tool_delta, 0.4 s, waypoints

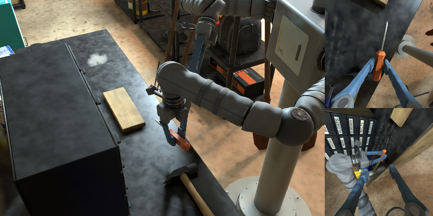R 87 626 922, -28 56 -78, 13 83 55, 66. L 23 774 767, 4 100 5, 78 -7 62, 23. Camera 1804, -2 64 76, 100 3 0

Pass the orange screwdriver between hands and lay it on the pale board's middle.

R526490577512505507500 L538492433484505464477
